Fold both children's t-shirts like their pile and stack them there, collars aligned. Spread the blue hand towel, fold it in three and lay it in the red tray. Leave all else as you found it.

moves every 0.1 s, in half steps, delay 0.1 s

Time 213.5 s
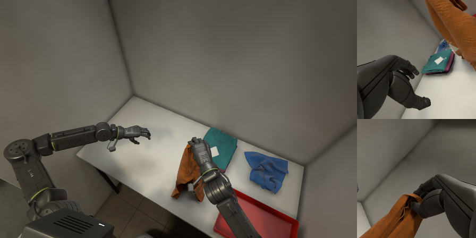C552 R510662343476562575481421559000t514538602i519550606m503548605r489542602l477544592e562685240 L452706376539591511412540475052t512493605i518428605m503428605r489428602l477429593e350663332

R498464508 L496500498501500497500
L498498497
hold
hold
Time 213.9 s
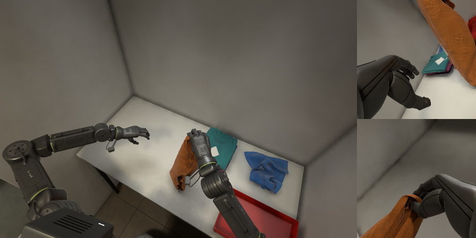C552 R509654346477558578484418555000t514538602i519550606m503548605r489542602l477544592e561685245 L451707376541591511413542475052t512493605i518428605m503428605r489428602l477429593e349664331

hold
hold
hold
hold
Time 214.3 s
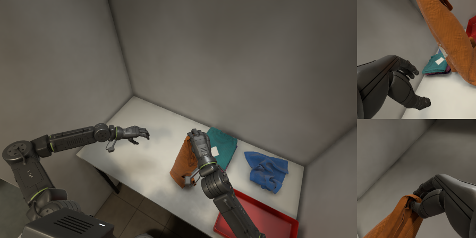C552 R509654346477557579484418555000t514538602i519550606m503548605r489542602l477544592e561685245 L451707376541591511413542475052t512493605i518428605m503428605r489428602l477429593e349664331

R501500494
hold
hold
hold
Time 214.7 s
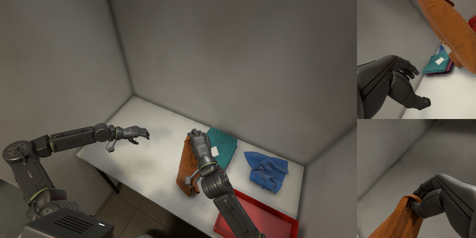C552 R509654346477557579484418555000t514538602i519550606m503548605r489542602l477544592e561685245 L451707376541591511413542475052t512493605i518428605m503428605r489428602l477429593e349664331

hold
hold
hold
hold
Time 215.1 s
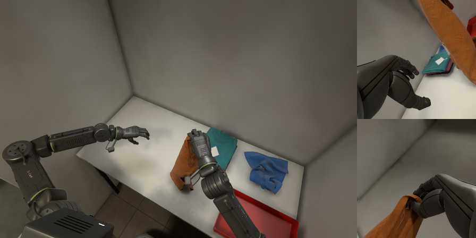C552 R509654346477557579484418555000t514538602i519550606m503548605r489542602l477544592e561685245 L451707376541591511413542475052t512493605i518428605m503428605r489428602l477429593e349664331

R501496497e502492499 L501496497
R501488497e502484499 L501490497e502488503
R500478496e502474499 L501478497e502476503
R500464496e500464500 L501464497e502462503
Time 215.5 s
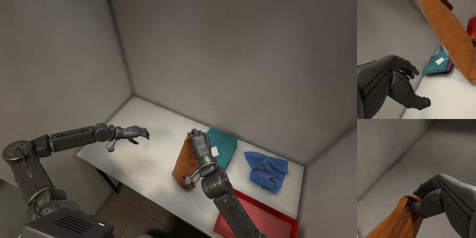C552 R509654346477557579484418555000t514538602i519550606m503548605r489542602l477544592e561684245 L451706376541591511413542475052t512493605i518428605m503428605r489428602l477429593e349663331

R500450496e501452502 L501448497e502452503
R500436496e500442504 L500438496e501448502
R500436496e500442504 L500436496e501448502
R500440496e499444503 L500440496e501448502
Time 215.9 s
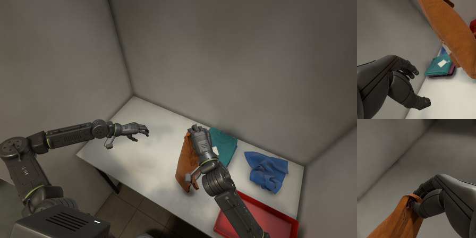C552 R509646346477558579484418555000t514538602i519550606m503548605r489542602l477544592e561676245 L451699376541591511413542475052t512493605i518428605m503428605r489428602l477429593e349656331

R501446497e498448501 L501446497e502446503
R501446497e500448500 L501446497e502444503
R501446497e500446500 L501446497e502444503
R500446496e500446500 L500444496e502446503
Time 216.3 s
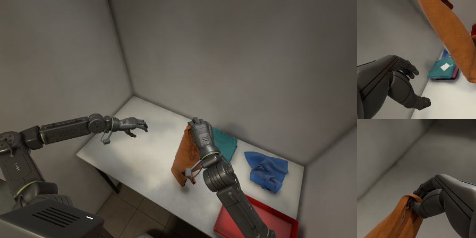C552 R509638346477558579484418555000t514538602i519550606m503548605r489542602l477544592e561667245 L451690376541591511413542475052t512493605i518428605m503428605r489428602l477429593e349647331

R501444494e500446500 L501444494e502446503
R501444494e500448500 L500446496e502446503
R500446496e500448500 L501446497e502446503
R501450497e500450500 L501448497e502446503
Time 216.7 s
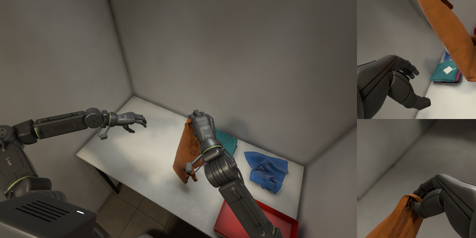C552 R509627346477557579484418555000t514538602i519550606m503548605r489542602l477544592e561657245 L451680376541591511413542475052t512493605i518428605m503428605r489428602l477429593e349638331

R501448497e498450501 L501448497e502448503
R501446497e500448500 L501446497e502446503
R500446496e500446500 L500446496e502444503
R500448496e500448500 L500448496e502444503
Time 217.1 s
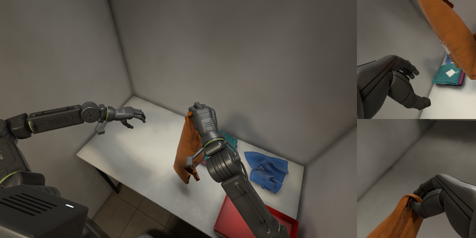C552 R510618346477557579484418555000t514538602i519550606m503548605r489542602l477544592e561649245 L451671376541591511413542475052t512493605i518428605m503428605r489428602l477429593e349629331

R500456496e499454498 L501454494e503446505
R500468496e499466498 L502466496e505458504
Le505474504
hold
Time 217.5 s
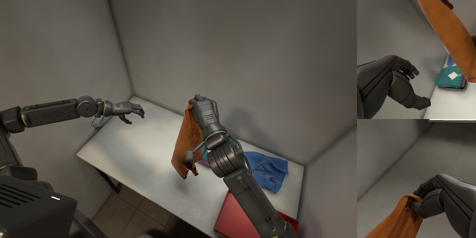C552 R509611346477557579484418555000t514538602i519550606m503548605r489542602l477544592e561641245 L451663376541591511413542475052t512493605i518428605m503428605r489428602l477429593e349620331

R502496496
hold
hold
R500496496
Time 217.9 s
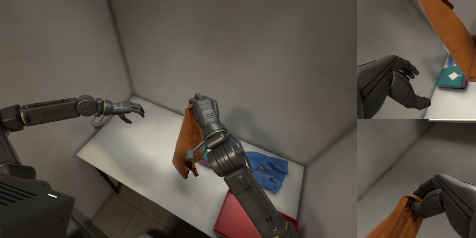C552 R510610346477558579484418555000t514538602i519550606m503548605r489542602l477544592e561640244 L451662376541591511413542475052t512493605i518428605m503428605r489428602l477429593e349619331

hold
hold
hold
hold
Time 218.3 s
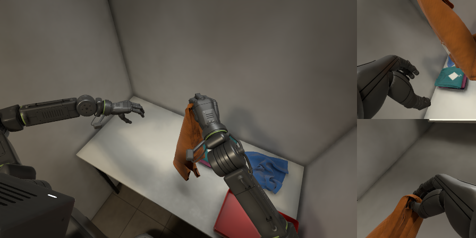C552 R509610346477557579484418555000t514538602i519550606m503548605r489542602l477544592e561640245 L451662376541591511413542475052t512493605i518428605m503428605r489428602l477429593e349619331

L500498496
hold
hold
hold
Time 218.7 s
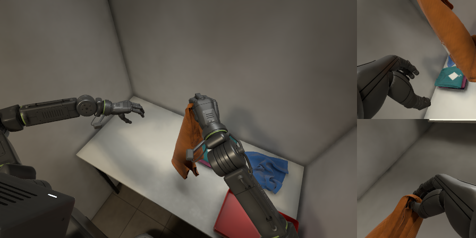C552 R509610346477557579484418555000t514538602i519550606m503548605r489542602l477544592e561640245 L451662376541591511413542475052t512493605i518428605m503428605r489428602l477429593e349619331

hold
hold
hold
hold
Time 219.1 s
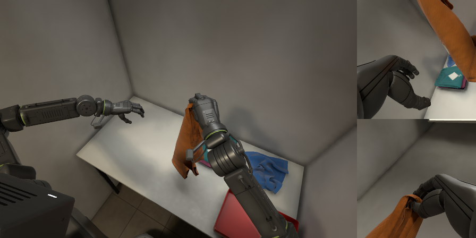C552 R509610346477557579484418555000t514538602i519550606m503548605r489542602l477544592e561640245 L451662376541591511413542475052t512493605i518428605m503428605r489428602l477429593e349619331

hold
hold
hold
hold
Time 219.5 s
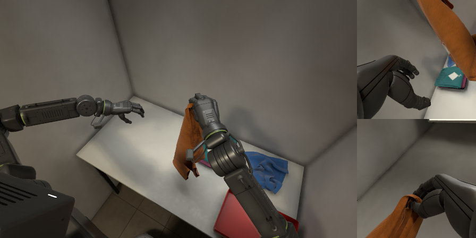C552 R509610346477557579484418555000t514538602i519550606m503548605r489542602l477544592e561640245 L451662376541591511413542475052t512493605i518428605m503428605r489428602l477429593e349619331

hold
hold
hold
hold
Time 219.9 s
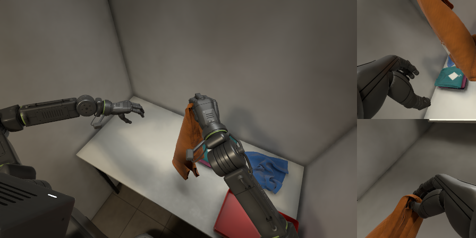C552 R509610346477557579484418555000t514538602i519550606m503548605r489542602l477544592e561640245 L451662376541591511413542475052t512493605i518428605m503428605r489428602l477429593e349619331

hold
hold
hold
hold
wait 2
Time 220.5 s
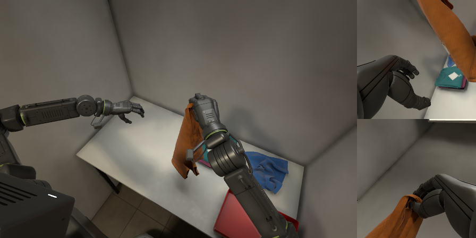C552 R509610346477557579484418555000t514538602i519550606m503548605r489542602l477544592e561640245 L451662376541591511413542475052t512493605i518428605m503428605r489428602l477429593e349619331

hold
hold
hold
hold
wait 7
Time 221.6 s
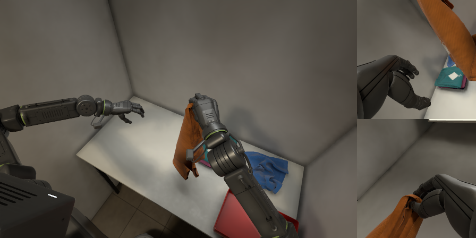C552 R509610346477557579484418555000t514538602i519550606m503548605r489542602l477544592e561640245 L451662376541591511413542475052t512493605i518428605m503428605r489428602l477429593e349619331

hold
Re499500498 Le501508502
hold
hold
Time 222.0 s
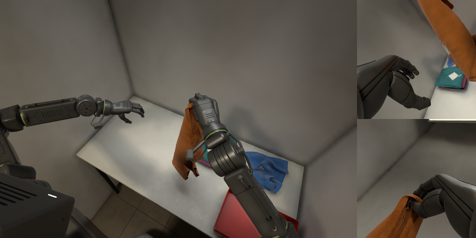C552 R509610346477557579484418555000t514538602i519550606m503548605r489542602l477544592e561640245 L451662376541591511413542475052t512493605i518428605m503428605r489428602l477429593e349620331

Re499500498 Le501512502
hold
hold
Le504504502
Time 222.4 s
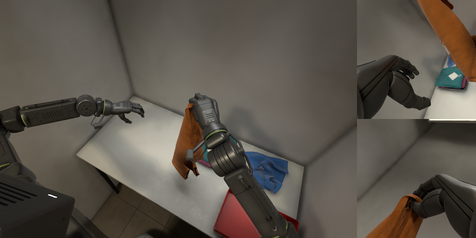C552 R509610346477557579484418555000t514538602i519550606m503548605r489542602l477544592e561640245 L451662376541591511413542475052t512493605i518428605m503428605r489428602l477429593e349621331

Le504502502
Le504502502
Le504502502
Le504502502
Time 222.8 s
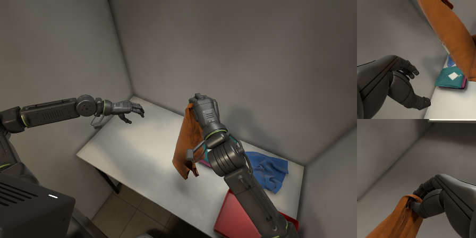C552 R509610346477558579484418555000t514538602i519550606m503548605r489542602l477544592e561640245 L451662376541591511413542475052t512493605i518428605m503428605r489428602l477429593e349622331

Le504502502
hold
hold
hold
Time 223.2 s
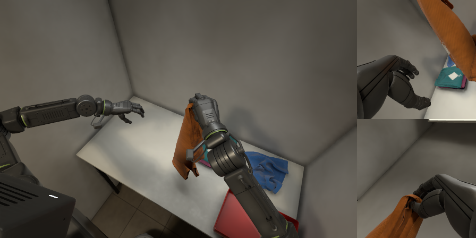C552 R509610346477557579484418555000t514538602i519550606m503548605r489542602l477544592e561640245 L451662376541591511413542475052t512493605i518428605m503428605r489428602l477429593e349622331

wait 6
L500506496499498503500
L500518493497496507500
L500536488493492511500
L498552485489488516500
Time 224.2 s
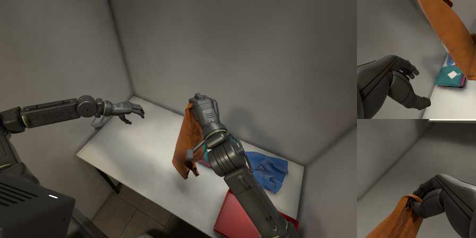C552 R509610346477557579484418555000t514538602i519550606m503548605r489542602l477544592e561640245 L451664376539592511412540473052t512493605i518428605m503428605r489428602l477429593e349622331

Re502500499 L497564483488482519500e514500515
L495570484489478521500e519500519
L494566487493476519500e517496520
L495562489498474515500e519496519
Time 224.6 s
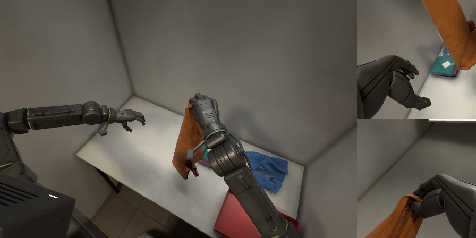C552 R509610346477557579484418555000t514538602i519550606m503548605r489542602l477544592e561640245 L450676373527596508412528462052t512493605i518428605m503428605r489428602l477429593e351622333

Re502498499 L496552490502474511500e518492517
L497540492503476505500e515492517
L499528494504480500500e514492515
L501520494503486498500e510492513
